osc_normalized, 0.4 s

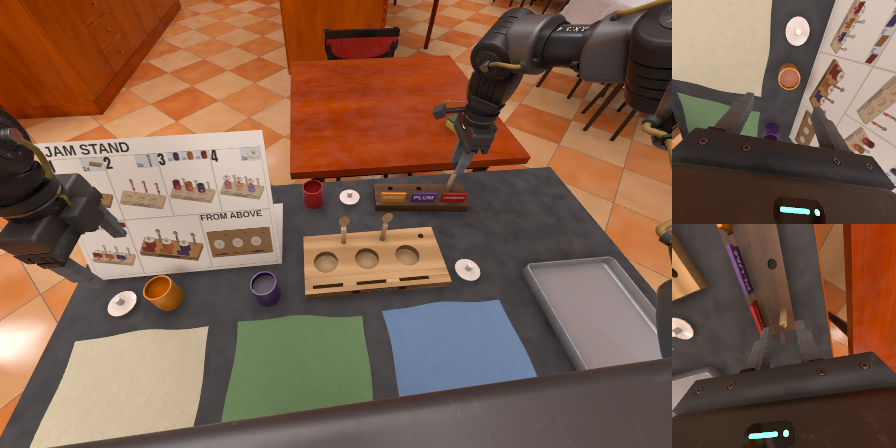R 634 -384 115, 0 0 -100, 99 -12 0, 32. L 390 320 212, 1 0 -100, 100 -3 1, 80. Base. Head -7 53. Camera 124 -9 585, 60 -7 -80, -12 -99 0

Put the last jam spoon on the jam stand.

[-0.005, -0.003, -0.250, 0.000, 0.000, 0.000, 0.41, 0.000, 0.000, 0.000, 0.000, 0.000, 0.000, -0.45, 0.000, 0.000, 0.000, 0.000, 0.000]
